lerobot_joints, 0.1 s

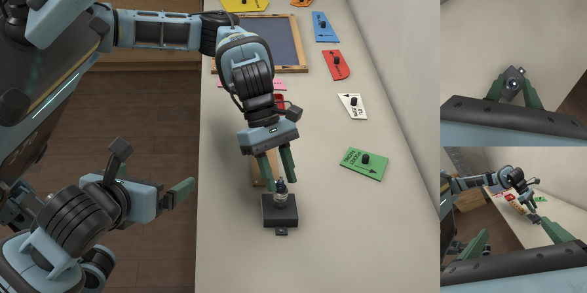R joints 75 44 -7 114 -66 84 -33, 465 -195 270, 9 93 -36, 100 -7 6, 110. L joints 112 32 -77 98 -111 71 27, 611 74 91, 40 -32 -86, -62 -78 1, 39. Torso joints 337. Base. Camera 810 -883 884, -26 77 -59, 95 32 -1
{"right_j1.pos": 75.0, "right_j2.pos": 44.1, "right_j3.pos": -7.2, "right_j4.pos": 113.6, "right_j5.pos": -65.9, "right_j6.pos": 83.8, "right_j7.pos": -32.9, "right_grip.pos": 100, "left_j1.pos": 112.0, "left_j2.pos": 31.8, "left_j3.pos": -76.7, "left_j4.pos": 98.0, "left_j5.pos": -110.7, "left_j6.pos": 71.3, "left_j7.pos": 27.2, "left_grip.pos": 36, "t1.pos": 337.3, "forward.pos": 0.0, "left.pos": 0.0, "turn_left.pos": 0.0}

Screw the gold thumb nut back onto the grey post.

{"right_j1.pos": 75.0, "right_j2.pos": 44.1, "right_j3.pos": -7.2, "right_j4.pos": 113.6, "right_j5.pos": -65.9, "right_j6.pos": 83.8, "right_j7.pos": -32.9, "right_grip.pos": 100, "left_j1.pos": 112.6, "left_j2.pos": 31.8, "left_j3.pos": -76.3, "left_j4.pos": 98.0, "left_j5.pos": -110.1, "left_j6.pos": 72.0, "left_j7.pos": 27.1, "left_grip.pos": 36, "t1.pos": 337.3, "forward.pos": 0.1, "left.pos": -0.1, "turn_left.pos": 0.0}
